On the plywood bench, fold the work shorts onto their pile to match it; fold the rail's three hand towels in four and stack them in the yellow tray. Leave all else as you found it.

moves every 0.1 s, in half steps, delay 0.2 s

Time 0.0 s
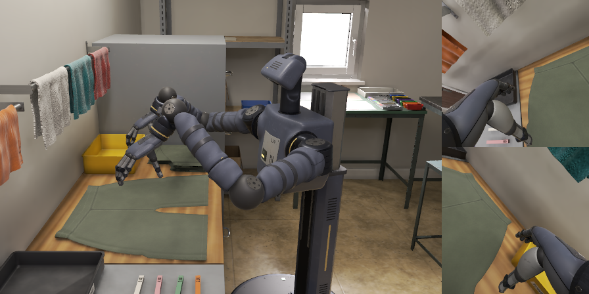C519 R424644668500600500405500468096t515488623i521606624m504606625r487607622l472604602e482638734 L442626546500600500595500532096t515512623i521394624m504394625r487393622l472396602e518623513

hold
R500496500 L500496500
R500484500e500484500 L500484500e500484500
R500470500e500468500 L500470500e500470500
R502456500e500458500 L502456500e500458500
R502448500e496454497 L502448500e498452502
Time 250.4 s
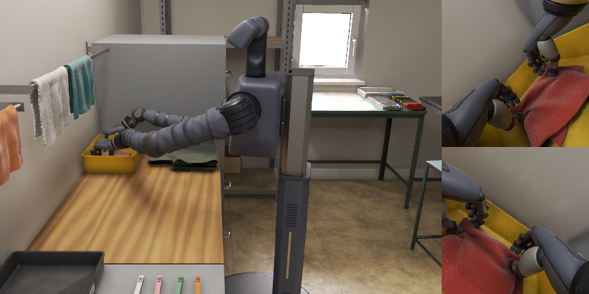C519 R370672731476597490403475494021t515528624i521564625m504564625r487564621l473566610e482639726 L371672700464591519581541458022t514472624i521436625m504436625r487436622l473434609e444623610

hold
R500498500 L500498500i500498500
Lt501502500
Rt500498500 Lt501496500i500502500m500501500r500505500l500505500
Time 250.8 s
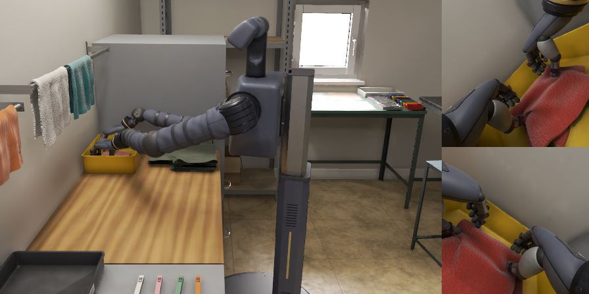C519 R370672731476597490403475494027t515524624i521566625m504567625r487567621l473569610e482639726 L371672700464591519581541458028t514476624i521433625m504433625r487433622l473431609e444623610

Rt500499500 Lt502488498i500506499m500503499
Rt500500501 Lt502480495i500510497m501505498
Rt500501500 Lt502482495i500509497m501505498r500503500l500503500
Rt500499500i500502500m500502500r500502500l500502500 L500498500t501491498i500505499m500503500
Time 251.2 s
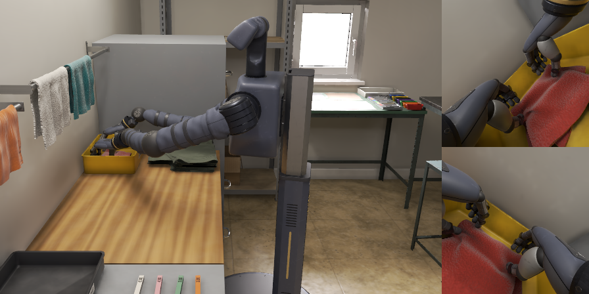C519 R370672731476597490403475494029t515523624i521567625m504567625r487568621l473569610e482639726 L371672700464591519581541458018t515469623i521437625m504435624r487437622l473435609e444623609

R502490500t500499500 L500490500t499499500i500501500m500500501r500499500l500499500
R502474500t500497500i500503500m500503500r500503500l500503500 L500474500t499508502i500495501m500496501r500494500l500494500
R502446500 L502446500t498514503i500491501m500493501r500491500l500491500e481472489
R502422498t500499500i500502500m500502500r500502500l500502500 L506422499i500493501m500495500r500494500l500494500
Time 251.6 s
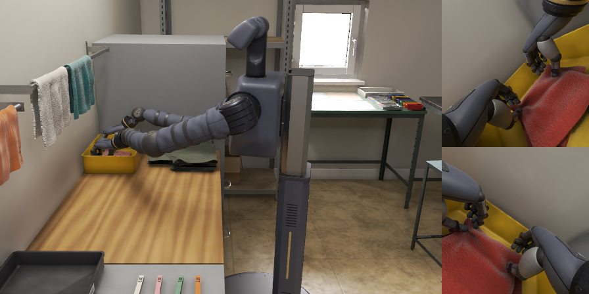C519 R370670731476597490403476494030t515523624i521568625m504569625r487569621l473571610e482639726 L371671700464591519581541458010t517463622i521439624m504436625r487438622l473436610e443622609

R509416493t500501500 L514416490500500502500t499509501i500494500m500496500r500495500l500495500
R512422486t500501500i500501500m500501500l500501500 L521424481i500497500
R516430476500498498500i500501500 L527430467500500502500m500498500
R518436470t500499500i500501500m500501500r500501500l500501500 L532438456500500502500t500502500r500498500l500498500e480478439
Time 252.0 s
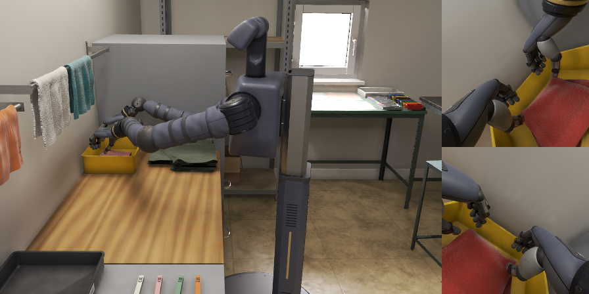C519 R371655731476597490403475495034t515522624i521571626m504571625r487571621l473573610e482636729 L373655699463591519581542458031t515476624i521430625m504430625r487430622l473428610e439615602

R521450469 L535450450502500502500i500499500m500499500e485484437
R519464466i500501500m500501500r500501500l500501500 L535464450502498502500m500499500e490492440
R517478464500500500500 L533476450e494496443
R515484462502502500500t500499500i500501500m500501500r500501500l500501500 L532482448500498502500t501501500i500499500m500499500r500499500l500499500
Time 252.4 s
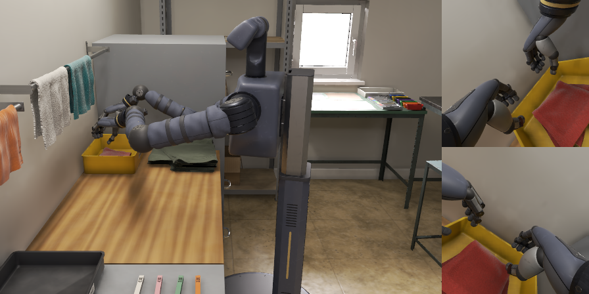C519 R375644725477597490403476494035t515522624i521572626m504572625r487572622l473574610e481636729 L378644691461590519580543459035t515478624i521429625m504428625r487428622l473426610e436613592

R514488460502502502500 L530484444
R514488456i500501500m500501500l500501500 L533484440500498500500t500501500m500499500
R515488452502500502500 L531486436500498500500t500501500
R513490449t500499500m500501500r500501500l500501500 L532488432500498500500i500499500m500499500l500499500
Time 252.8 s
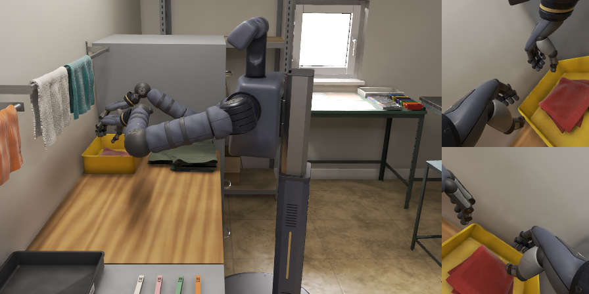C519 R378639716476597491403475495037t515521624i521573626m504573625r487573622l473575610e482639727 L386639678459589519580545460037t515479624i521427625m504427625r487427622l473425610e435612577

R511492447 L530492428500498502500t500501500e512496429
R512492443502500502500i500501500l500501500 L531492426500498502500t500501500m500499500r500499500e514490427
R513496439e501504492 L531494422502496500500
R513498439t501499500r500501500e498500498 L531494422t500501500i500499500l500499500
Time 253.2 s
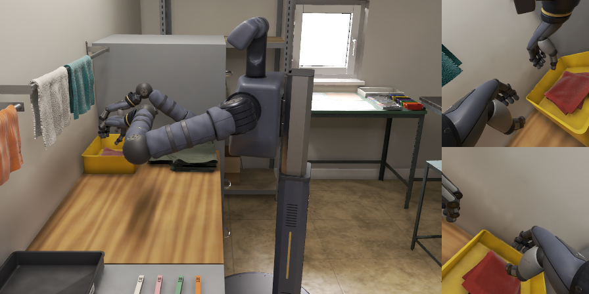C519 R381637705474596492404474494038t514520624i521573626m504574625r487574622l473576610e482641722 L393636663458589519580546462038t515480624i521427625m504426625r487426622l473424610e438612562

R509496451500502500500e497500494 L526496433500498500500
R505498462 L519500450
R503500480500500500500 L510502475
hold
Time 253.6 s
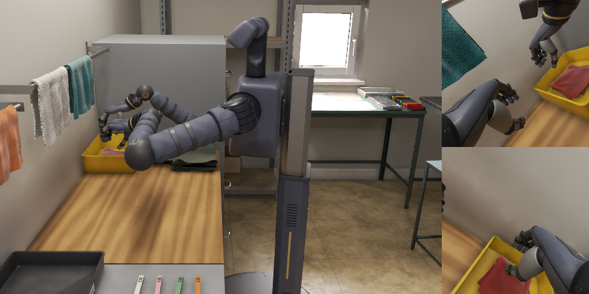C519 R383636694473596493404473495039t515520624i521574626m504574625r487575622l473576610e482641721 L399635648457588519581547464040t515480624i521426625m504426625r487426622l473423610e443611548

L500500502
hold
R500500502
R499502508500508500500
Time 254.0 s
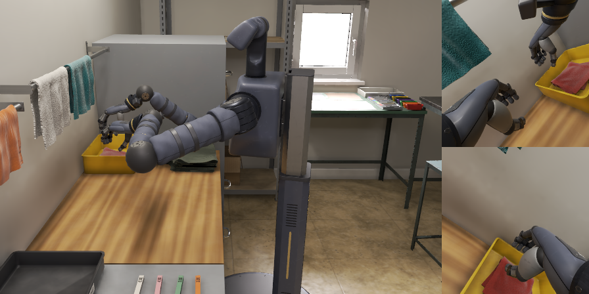C519 R384637692474596493404473495039t515519624i521574626m504574625r487575622l473576610e482642721 L400635646457589519581546464040t515481624i521426625m504426625r487426622l473423610e443611547

R497504518498516500500t500501500i500499500r500499500e501496510
R498506528496524497500
R497508538497530495500t500502500m500499500r500498500l500499500
R497510538497534495500t500501500 L500498500
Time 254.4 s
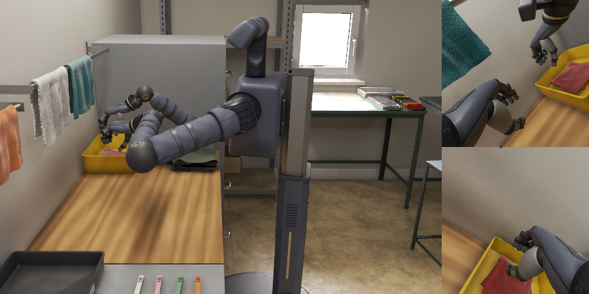C519 R383637695473596494404474503039t515520624i521574626m504574625r487575622l473576610e482641722 L400635646457589519581546464040t515481624i521426625m504426625r487426622l473423610e443611547

R495512536497534495500i500499500e496494501
R497512536497534495500m500499500l500499500e495492503
R499512536497536495500t500501500r500499500l500499500e494494497
R498514532497534495500i500499500m500499500e494492501
